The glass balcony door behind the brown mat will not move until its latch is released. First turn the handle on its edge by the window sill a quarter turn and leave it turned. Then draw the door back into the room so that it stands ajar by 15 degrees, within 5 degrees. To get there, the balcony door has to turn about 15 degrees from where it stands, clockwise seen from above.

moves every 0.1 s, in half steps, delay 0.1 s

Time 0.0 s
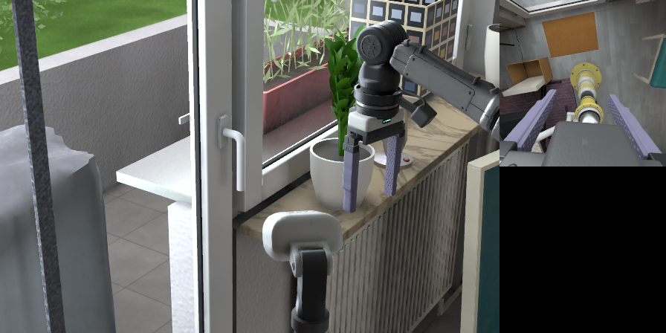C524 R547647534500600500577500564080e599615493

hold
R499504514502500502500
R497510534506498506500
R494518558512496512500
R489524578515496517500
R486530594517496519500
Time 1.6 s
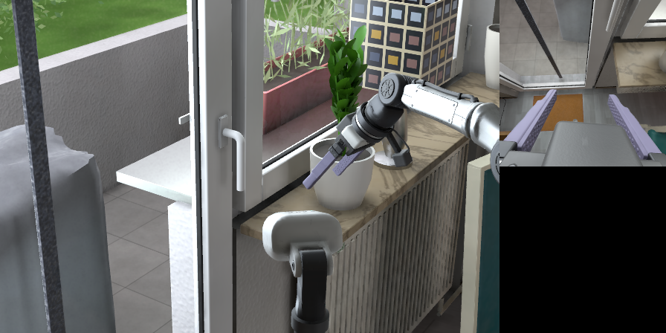C524 R533669604450577539566504575080e595621514

R464532603521496523500
R460532601521496523500
R456532598521494523500
R450532594523494523500
R444532590523494523500
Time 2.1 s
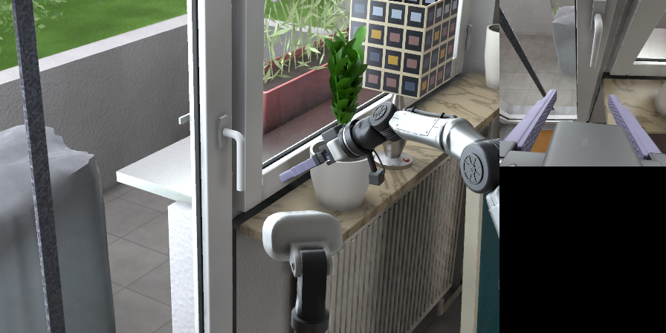C524 R522678632434556550561503579080e590633534

R441532582521494523500
R441528570517496521500
R446520552515496517500
R455514534512496512500
R471510521508498508500
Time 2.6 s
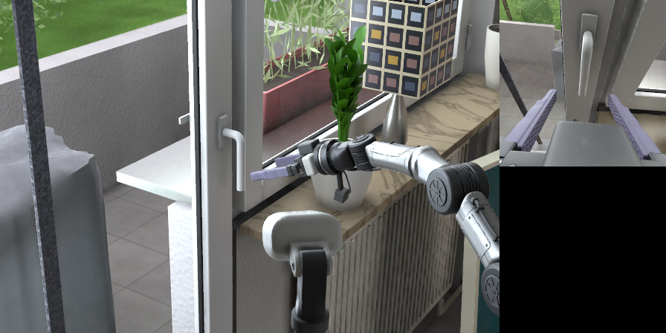C524 R507685650423535554557500582080e583650549

R488502508
hold
hold
R498502502500500500490
R488508510
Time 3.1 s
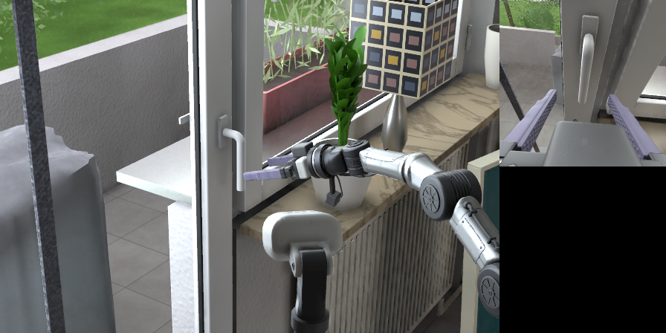C524 R506685650423534554557500582076e582652550

R473514519500500500476
R461520528
R455522534500500500482
R457522534
R461518530500500500494
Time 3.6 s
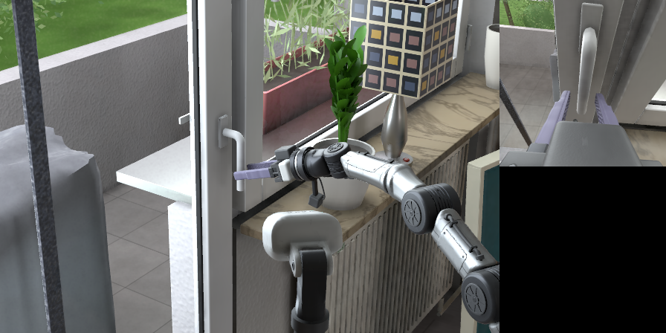C524 R496691658423535554557500582038e575665558

R469514523
R479510515
R490504508
hold
hold
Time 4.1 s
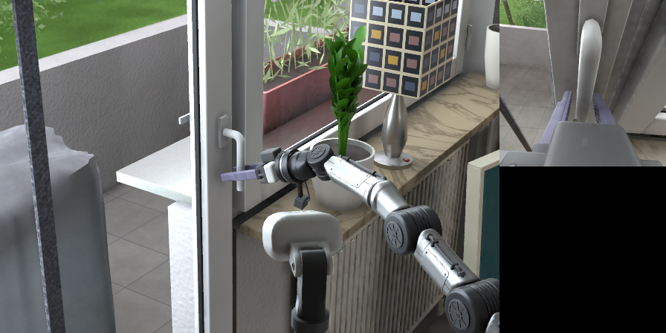C524 R490693662423535554557500582033e571675562

R502500500500500500468
hold
hold
hold
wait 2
R496500496494500506500
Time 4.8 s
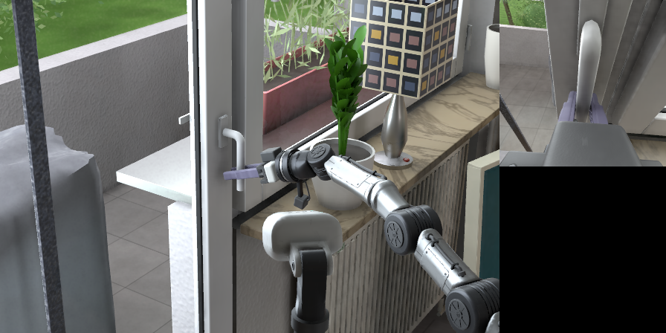C524 R491693662423535554557500582018e571674562

R492500490486500511500
R487498481477500517500
R483496477471500521500
R481494475469500523500
R481492475469500523500
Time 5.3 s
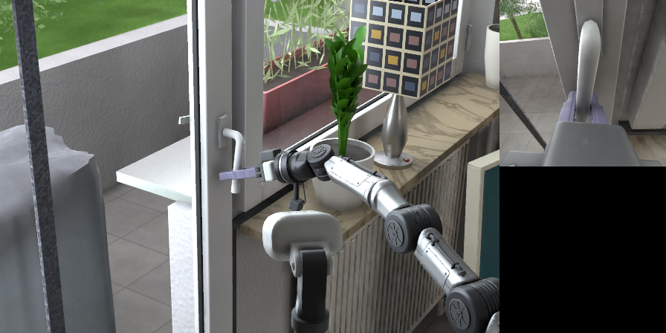C524 R487692657418533547556524579018e571673562

R481490473467500523500
R481486475467500523500
R483484475467500523500
R483482477467500523500
R485480477469500523500
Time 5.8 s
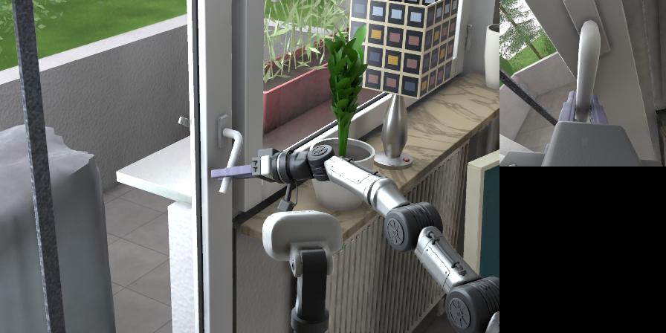C524 R483689651412528538547558567018e571673562

R485478479469500523500
R485476481467500523500
R487474481467500523500
R489474484469500523500
R489472486469500523500
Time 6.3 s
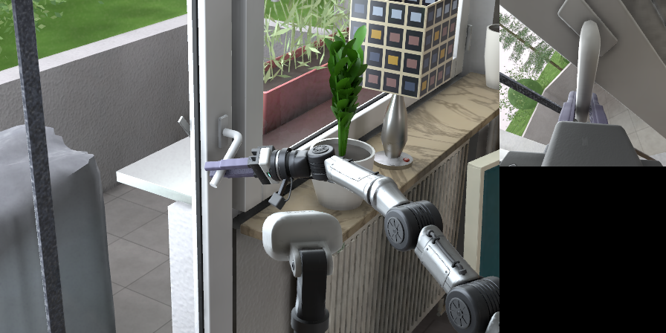C524 R479683646407519531532583546018e571671561

R490470488467500523500
R492470488467500523500
R494468490469500523500
R494468492469500523500
R496466494469500523500
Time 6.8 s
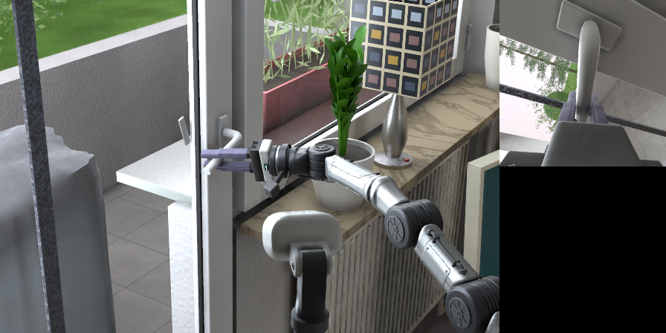C524 R477675643404508527513598518018e571671561

R498468496469500523500
R498470498471500521500
R500474500477500517500
R500480500483500513500
R500482500486500509500
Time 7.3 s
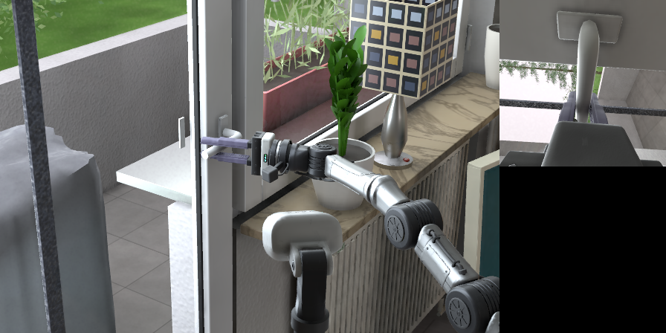C524 R477669642403499526497600496019e571671561

R500482500490500508500
hold
hold
R510486492500502502500
R523490483506504500500
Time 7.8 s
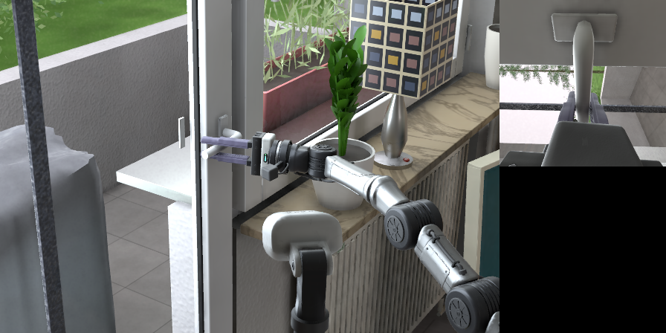C524 R477669642404498527496600493019e571669560

R539494468508506496500
R554498456508508494500
R566498443504512496500
R575500433500514498500
R575500429500512498500
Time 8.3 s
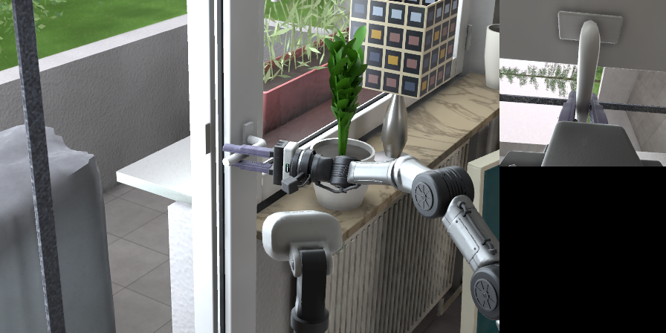C524 R493669629407499537499600500018e581645544

R569498431500512500500e539430429
R561498436498512500500
R552500442498510500500
R542500452498508500500
R532500461498506500500
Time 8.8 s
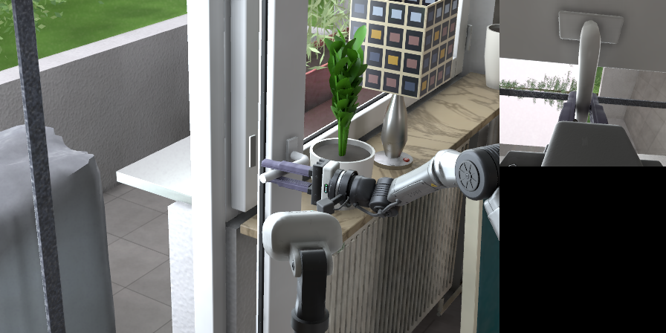C524 R510669611412499548499600500018e590630526

R519500475498504500500
R511500484
R504500494498500500500
hold
hold
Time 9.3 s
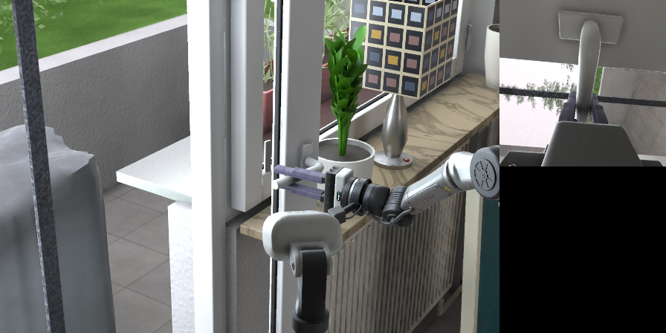C524 R514669607414499550499600500018e593628521

R498500502498498500540
R500498500498500500540
R504504496498500500540
R510504490500500500538
R523504481
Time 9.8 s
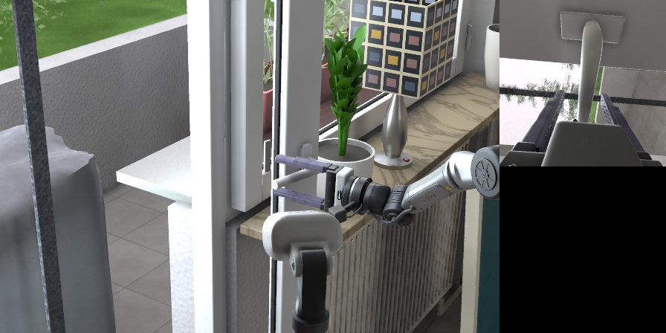C524 R515669606414499550499600500071e593627520

R535502469
R546502460
R552502456
R546500460
R535502467
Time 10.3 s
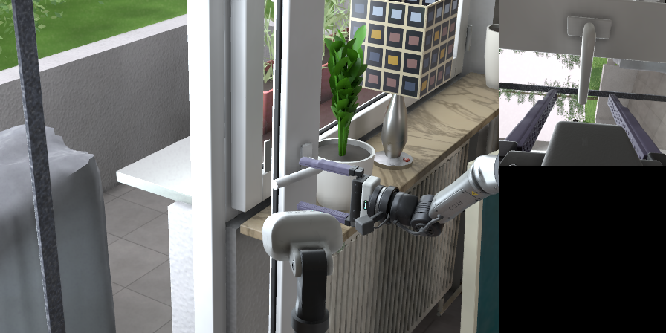C524 R527669596414499550499600500080e600624511

R523502479
R514500489
hold
hold
hold
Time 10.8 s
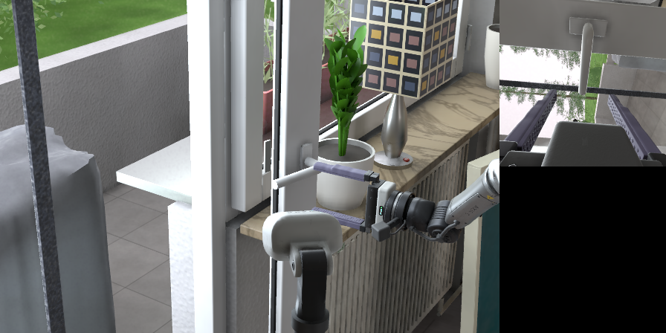C524 R531669593414499550499600500080e602623508

hold
hold
hold
hold
hold
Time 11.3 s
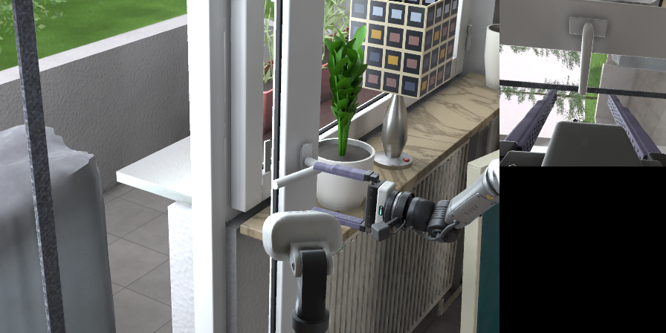C524 R530669593414499550499600500080e602623508

hold
hold
hold
hold
hold
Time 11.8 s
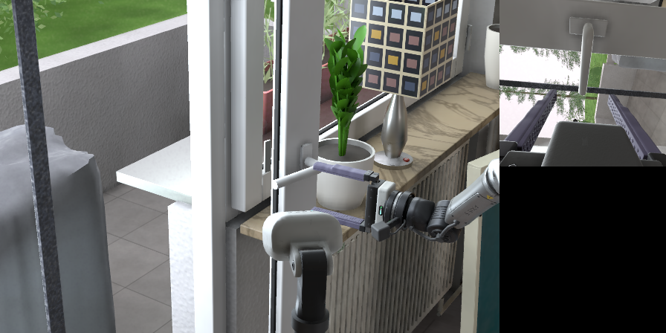C524 R530669593414499550499600500080e602623508

done
